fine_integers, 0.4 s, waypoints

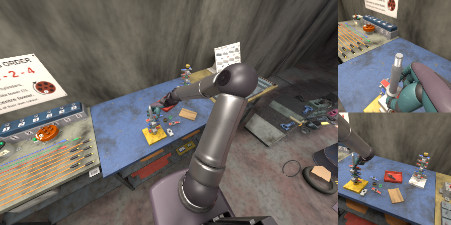R 506 70 1042, -28 41 -87, 82 57 0, 18, tips 15 25 124, 14 71 125, 6 45 63, -10 43 56, -22 41 51. Base. Head -19 48. Camera 16 127 1639, 63 -22 -75, -33 -94 0
50575,6963,104216,-12271,-23619,-3295,1750,1459,2541,12421,1434,7063,12514,642,4519,6277,-999,4334,5563,-2236,4076,5061,0,0,0,-3399,8428

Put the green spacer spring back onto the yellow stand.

50553,6913,104254,-12270,-23621,-3291,2448,1453,1865,12427,1525,7384,12515,642,4413,7292,-993,4067,6358,-2116,3941,5732,0,-2,0,-3382,8429
